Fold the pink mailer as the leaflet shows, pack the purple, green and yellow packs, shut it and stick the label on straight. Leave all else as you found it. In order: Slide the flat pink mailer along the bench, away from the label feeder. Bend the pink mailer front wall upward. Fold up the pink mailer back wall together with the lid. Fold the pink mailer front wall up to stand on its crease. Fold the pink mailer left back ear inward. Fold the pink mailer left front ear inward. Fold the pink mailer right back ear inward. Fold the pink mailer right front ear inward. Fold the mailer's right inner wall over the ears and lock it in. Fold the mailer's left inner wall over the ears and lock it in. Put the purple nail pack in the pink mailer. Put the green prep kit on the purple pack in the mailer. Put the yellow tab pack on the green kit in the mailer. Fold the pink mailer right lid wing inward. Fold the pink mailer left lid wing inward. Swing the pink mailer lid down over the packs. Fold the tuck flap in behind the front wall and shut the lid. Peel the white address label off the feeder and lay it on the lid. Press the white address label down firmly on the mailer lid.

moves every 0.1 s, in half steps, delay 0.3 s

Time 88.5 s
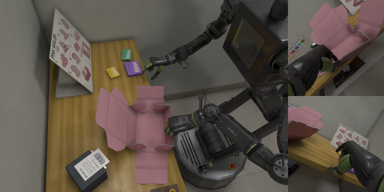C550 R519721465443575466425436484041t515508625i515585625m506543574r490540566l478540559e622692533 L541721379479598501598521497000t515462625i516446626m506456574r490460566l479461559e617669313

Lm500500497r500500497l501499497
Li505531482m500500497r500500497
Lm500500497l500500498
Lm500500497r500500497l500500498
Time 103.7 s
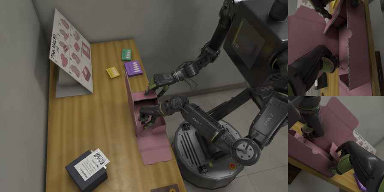C550 R522714425448584486419446475040t517509625i515584626m506543574r490540566l478540559e609707498 L511722388466587463574501433000t514461623i517449625m507455563r490457556l478458551e595676331

R498508508511486486500i500498500
R496510507514486483500t499499500
R495514505515488479500t498499500
R493516504516490477500t498499501
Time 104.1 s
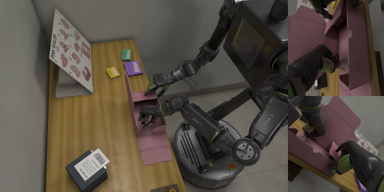C550 R522715425452587486418451471040t517510624i515586625m506543574r490540566l478540559e607707500 L511722388466587463574501433000t514461623i517449625m507455563r490457556l478458551e595676331

R493514504515492481500i500497500
hold
hold
hold
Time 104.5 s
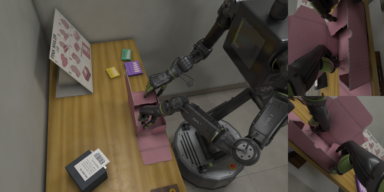C550 R522718427466594493415467459041t515508624i515585625m506543574r490540566l478540559e598705502 L511722388466587463574501433000t514461623i517449625m507455563r490457556l478458551e595676331

R493502503504500491500t500502500
R489504504508500483500
R489504504508500481500i501498501
R491504504509502479500t499501500i501500501
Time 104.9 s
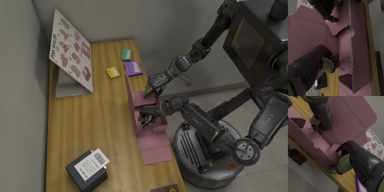C550 R521718427469595496415471457042t515507625i515585625m506543574r490540566l478540559e595704501 L511723388466587463574501433000t514461623i517449625m507455563r490457556l478458551e595676331

R491498504512502474500t499501499
R493490503515500469500t499500499i500501500e442480468
R496486499516500465500i499501500e426468475
R494486499516500465500i499501500e423462476
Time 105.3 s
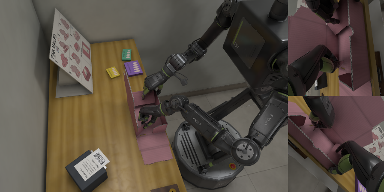C550 R519719428484599503411487456042t515507625i516585626m506543574r490540566l478540559e589703498 L511723388466587464574501433000t514461623i517449625m507455563r490457556l478458551e595676331

R492486498516496465500e427456479
R492486498514494466500e427450485
R492486500511488472500e439452496
R493490504509478478500t500500501e458464496
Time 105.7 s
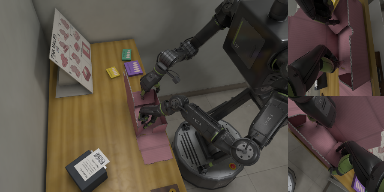C550 R519717428509598515412515456044t515506624i515588626m506543574r490540566l478540559e574697492 L511723388466587464574501433000t514461623i517449625m507455563r490457556l478458551e595676331

R492494508506470483500e472476498
R492498508503466486500i499499499
R492498508500464492500
R494500509497464495500
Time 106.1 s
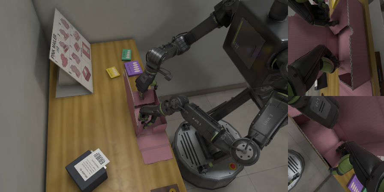C550 R517714429526593526423536448044t515506624i515588626m506543574r490540566l478540559e561687490 L511723388466587464574501433000t514461623i517449625m507455563r490457556l478458551e595676331

R494502509497464497500i499499500
R492502506496462499500 Lt507470485i507532480
R492502506496462501500
R494504507493464503500
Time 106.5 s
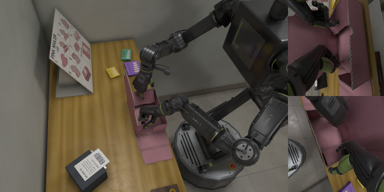C550 R515714431524591533442540429044t515506625i515588625m506543574r490540566l478540559e558684491 L511723388466587464574501433000t514461623i517449625m507455563r490457556l478458551e595676331

R495506505491464502500
R493508503491464502500
R493508504491464504500
R493508504489466504500i500501501
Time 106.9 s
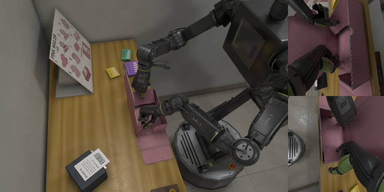C550 R513715432513593534464537414043t515506625i514586625m506543574r490540566l478540559e556682493 L511723388466587464574501433000t515461623i517450625m507455563r490457556l478458551e595676331

R493510503487466501500
R491512502485464501500i501501500
R491512502485464501500
R492510500485468501500
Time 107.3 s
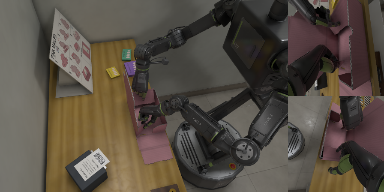C550 R511717433503596529489529405044t515506625i514587626m506543574r490540566l478540559e556681496 L511723388466587464574501433000t515461623i517450625m507455563r490457556l478458551e595676331

R496506501492482500500
R500502500498494500500
R502500500
hold
